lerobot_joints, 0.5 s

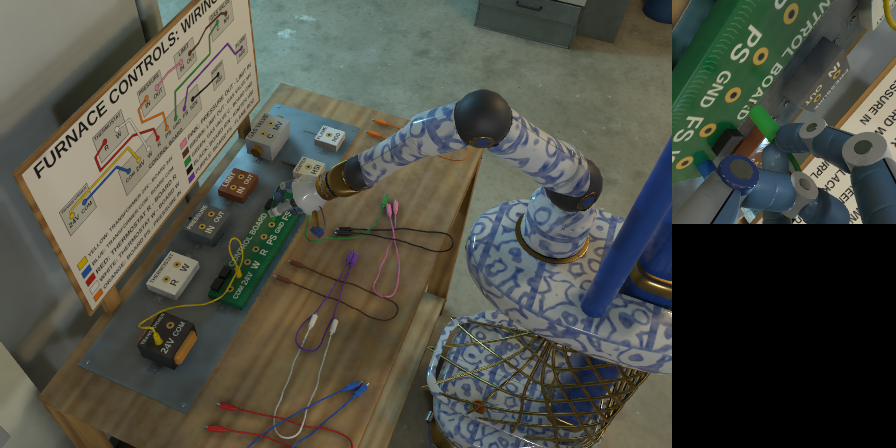R joints -45 41 -32 112 -22 -22 41, 655 193 932, 76 19 -63, 61 15 78, 13, tips 0 28 103, 8 -1 142, -7 -3 141. Torso joints 538. Base. Camera 127 1029 2071, 26 -58 -77, -91 -41 1
{"j1.pos": -45.4, "j2.pos": 41.3, "j3.pos": -32.1, "j4.pos": 111.9, "j5.pos": -22.3, "j6.pos": -21.6, "j7.pos": 40.8, "grip.pos": 9, "thumb_x.pos": 0.0, "thumb_y.pos": 28.3, "thumb_z.pos": 102.6, "index_x.pos": 7.5, "index_y.pos": -1.4, "index_z.pos": 141.8, "middle_x.pos": -7.0, "middle_y.pos": -2.7, "middle_z.pos": 140.9, "t1.pos": 537.6, "forward.pos": 0.0, "left.pos": 0.0, "turn_left.pos": 0.0}

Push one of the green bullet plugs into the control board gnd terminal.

{"j1.pos": -35.6, "j2.pos": 41.3, "j3.pos": -21.0, "j4.pos": 104.6, "j5.pos": -32.3, "j6.pos": -9.0, "j7.pos": 44.1, "grip.pos": 9, "thumb_x.pos": 0.0, "thumb_y.pos": 28.1, "thumb_z.pos": 102.0, "index_x.pos": -7.3, "index_y.pos": -2.9, "index_z.pos": 133.2, "middle_x.pos": 7.1, "middle_y.pos": -2.8, "middle_z.pos": 132.9, "t1.pos": 537.6, "forward.pos": 0.0, "left.pos": 0.0, "turn_left.pos": 0.0}
